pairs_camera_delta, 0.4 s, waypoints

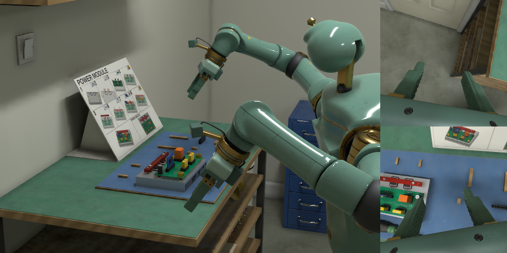R 5 -109 2029, -55 81 21, -4 -28 96, 60. L 10 150 1317, -54 76 36, 24 -27 93, 60. Camera 702, 1 -96 -29

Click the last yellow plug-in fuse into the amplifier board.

done
